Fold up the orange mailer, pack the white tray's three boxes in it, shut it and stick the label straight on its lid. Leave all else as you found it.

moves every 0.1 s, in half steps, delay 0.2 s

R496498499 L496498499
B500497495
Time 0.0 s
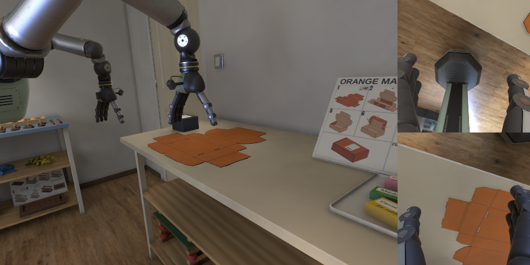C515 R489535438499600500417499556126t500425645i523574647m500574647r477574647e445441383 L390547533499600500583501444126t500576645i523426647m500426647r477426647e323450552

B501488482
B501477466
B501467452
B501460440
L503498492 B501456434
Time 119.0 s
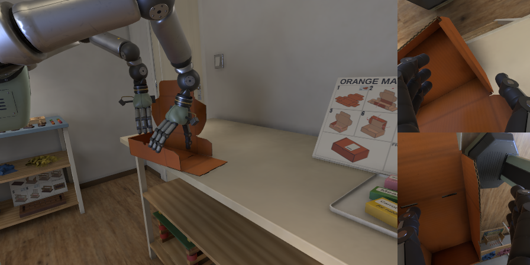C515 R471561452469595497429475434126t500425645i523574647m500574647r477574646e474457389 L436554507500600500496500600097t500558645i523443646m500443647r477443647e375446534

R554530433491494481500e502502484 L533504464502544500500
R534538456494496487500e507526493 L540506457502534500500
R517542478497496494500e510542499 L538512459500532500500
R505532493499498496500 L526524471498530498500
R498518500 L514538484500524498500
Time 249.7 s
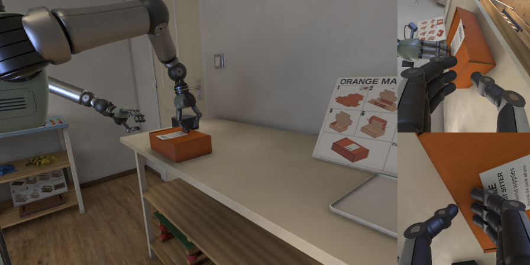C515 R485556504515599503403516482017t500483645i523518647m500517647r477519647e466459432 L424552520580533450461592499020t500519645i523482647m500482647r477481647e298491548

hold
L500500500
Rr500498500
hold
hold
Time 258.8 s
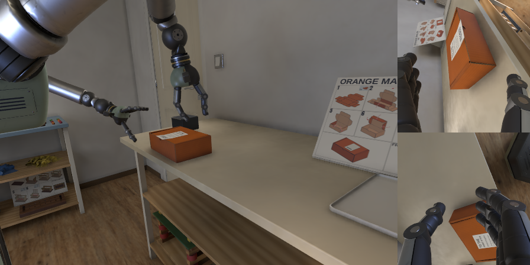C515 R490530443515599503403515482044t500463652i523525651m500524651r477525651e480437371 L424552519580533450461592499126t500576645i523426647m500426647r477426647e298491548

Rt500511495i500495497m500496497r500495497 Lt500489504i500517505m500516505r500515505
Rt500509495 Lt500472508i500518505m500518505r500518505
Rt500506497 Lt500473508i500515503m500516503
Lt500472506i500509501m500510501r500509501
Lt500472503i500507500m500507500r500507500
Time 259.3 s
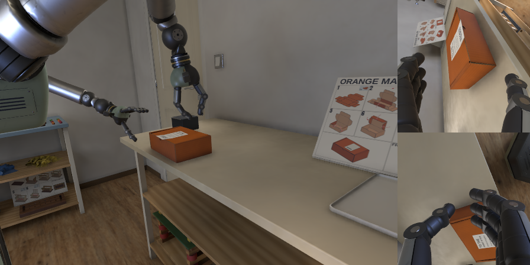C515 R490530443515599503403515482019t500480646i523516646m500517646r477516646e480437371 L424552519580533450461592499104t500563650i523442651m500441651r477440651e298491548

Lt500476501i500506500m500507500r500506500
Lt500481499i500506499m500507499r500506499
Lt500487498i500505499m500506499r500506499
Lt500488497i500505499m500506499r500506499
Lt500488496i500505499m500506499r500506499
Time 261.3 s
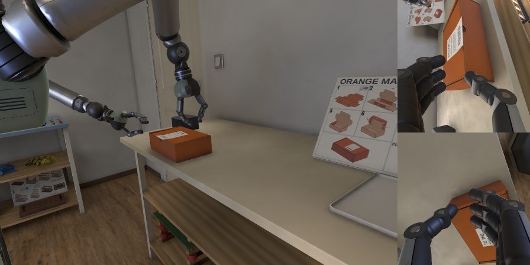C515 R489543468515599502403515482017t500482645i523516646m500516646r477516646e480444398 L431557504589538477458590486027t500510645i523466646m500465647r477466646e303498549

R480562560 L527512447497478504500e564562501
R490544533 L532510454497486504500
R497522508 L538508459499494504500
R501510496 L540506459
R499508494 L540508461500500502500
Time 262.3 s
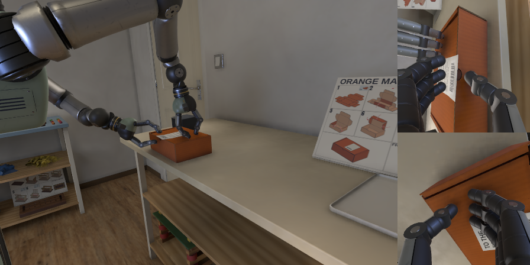C515 R486557482515599503403515482016t500482645i523515646m500515646r477514646e478453413 L449562483590543492456587477027t500510645i523466646m500465647r477466646e332520547

Ri500502501m500501501r500503501
hold
Ri500502502m500502502 L504498501
Rr500504502 L509498505
L513498508e513488506
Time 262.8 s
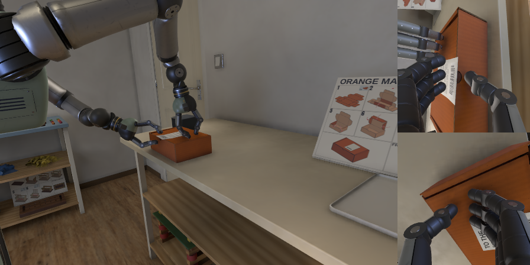C515 R486557482515599503403515482016t500482645i523515646m500515646r477515646e478453413 L449562483590543491456587477027t500510645i523466646m500465647r477466646e332520547

Ri500503501 L513496508
Rm500502501 L511496506
L508494503
L506492503t500499499
Rm500503501 L506490501t500497499
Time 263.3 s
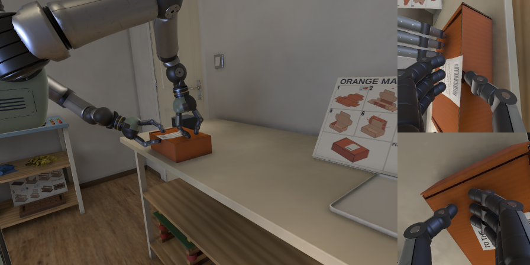C515 R486556482515599503403515482016t500482645i523515647m500515647r477515647e478453413 L451562485590543491456587477028t500511645i523466646m500465647r477466646e334518549

Ri500503501r500504501 L504488501t500495498
L504486501t500492497
L504488501t500491496
L504490501t500490496
Ri500504501m500504501 L502492498500500500500t500499500
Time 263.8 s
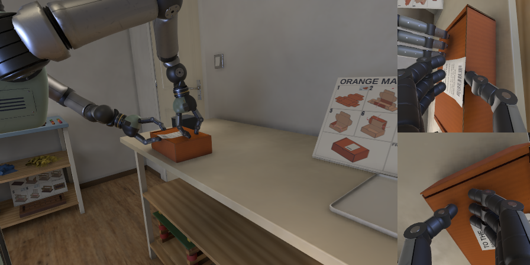C515 R486556482515599503403516483016t500482645i523515647m500515647r477515647e478453413 L452559486590543491456587477026t500509645i523466646m500465647r477466646e334517549

Rr500505501 L502492500t500504502
hold
Lt500505502
hold
hold
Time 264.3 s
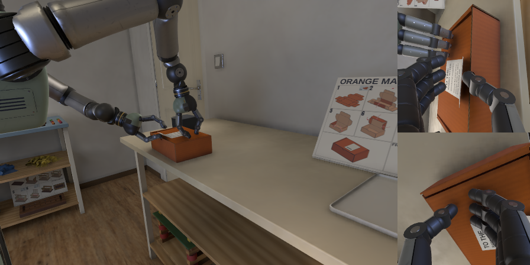C515 R486556482515599503403516483016t500482645i523516646m500516646r477516646e478453413 L453558486590543491456587477024t500507644i523466646m500465647r477466646e335516550

L500498498
Rr500504502 L502496498
L504496501
Rm500504502 L504496501
L506494501
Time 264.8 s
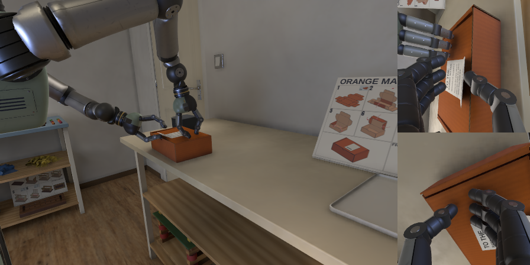C515 R486556482515599503403516483016t500482645i523516646m500516646r477516646e478453413 L453558487590543491456587477027t500509645i523466646m500465647r477466646e335516550

L506494501
L506496503
L504498503
Rm500505502 L502498500
Rm500505502
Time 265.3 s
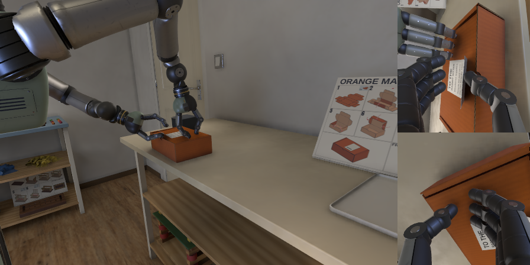C515 R486556482515599503403516483016t500482645i523516646m500515647r477516647e478453413 L455557488590543491456587477027t500509645i523466646m500465647r477466646e336515550

Rm500505502 L500498498
Rm500505501
L500498498500500502500
L504498499495500507500
Ri500504502 L506498499492500515500
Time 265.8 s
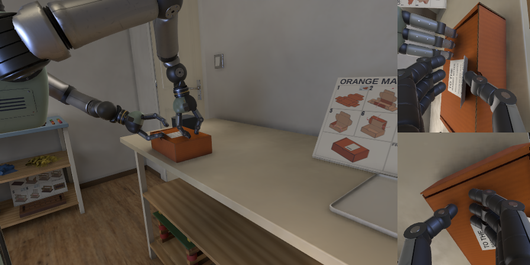C515 R486556482515599503403516483017t500482645i523516646m500516647r477516647e478453413 L455556488590544491456587477027t500509645i523466646m500465647r477466646e336515550

L506498501492500517500
L506498503492500517500
L504498503494500511500
hold
hold
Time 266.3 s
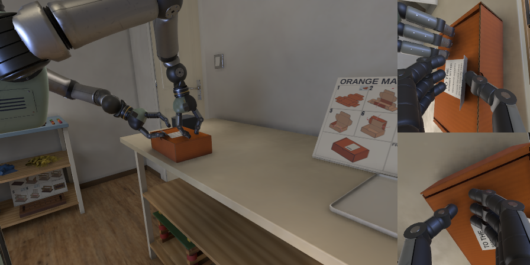C515 R486556482515599503403516483018t500482645i523516647m500517647r477516647e478453413 L456556489584554488445578471027t500509645i523466646m500465647r477466646e340509552

hold
Lt500497498i500510501m500511500r500509501
Li500509502m500510501r500509502
Rm500503502 Li500509501m500510500r500509501
Li500511500m500511500r500510500
Ri500504501 Li500512499m500511499r500512499
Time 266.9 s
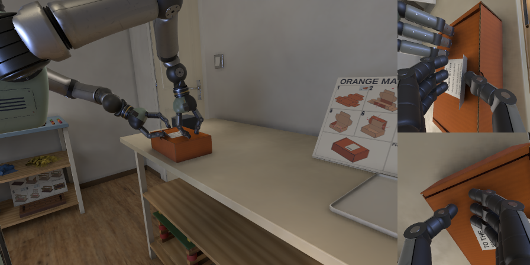C515 R486556482515599503403516483018t500482645i523516647m500517647r477516647e478452413 L456556488583555488445578471019t500508644i523471647m500472647r477471647e341508552

Rm500502501 Lt500499500i500511499m500511499r500512499
Li500507499m500512498
Lm500512497
Ri500503501 Lm500509498
Lm500507498
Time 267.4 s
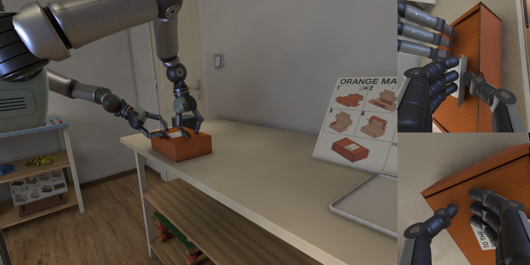C515 R486556482515599503403516483017t500482645i523516647m500516647r477516647e478452413 L456556488583555488445578471000t500506643i523486647m500488646r477486647e341508552

Lt500499500m500510497
Lt500498500m500512496
Lt500497499m500513495
Rm500502501 L502498498500500502500t500495498m500514493
L504494499497500504500t500493497
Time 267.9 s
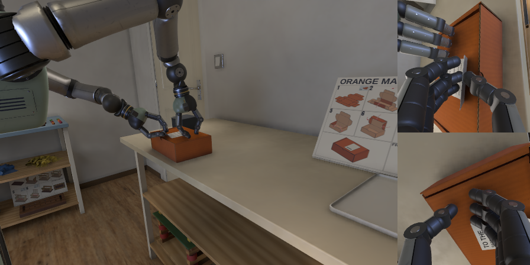C515 R486556482515599503403516483017t500482645i523516647m500516647r477516647e478453413 L456556488583554488445578471000t500508644i523486647m500494646r477487647e341508552

L504492501t500492496
Rr500504501 L504492501498500502500
L504492501499500504500
L504492501499500504500
L502492500
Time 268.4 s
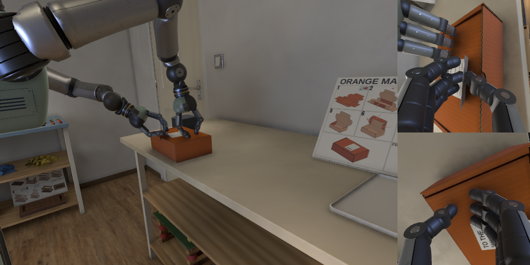C515 R486556482515599503403516482017t500482645i523516647m500516647r477516647e478453413 L457555489582556487443576469000t500508644i523486647m500495645r477487647e342507553

Ri500502501 L502494500498500502500t500497499m500502498
L502496500t500496498m500503497
Rm500501501 L502498498500500502500t500494498
Lt500493497m500506496
Lt500493497m500508495
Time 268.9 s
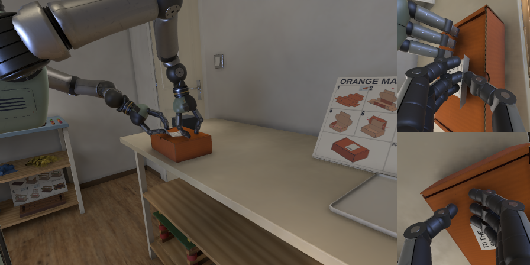C515 R486556482515599503403516483017t500482645i523516647m500516647r477516647e478453413 L457554489581558486441574468000t500508644i523486647m500493645r477487647e344505553

L500498498m500512494
L502494500
L504490501e506488503
L504488501
Rm500502501 L506486501
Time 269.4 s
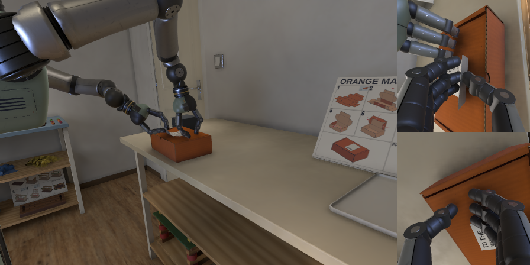C515 R486556482515599503403516483017t500482645i523516647m500516647r477516647e478453413 L458553489580558486441574468000t500506643i523486647m500492645r477487647e344504553

Rr500503501 L504488501
Ri500503501 L506488503
L506486503
L504486503
L504488501
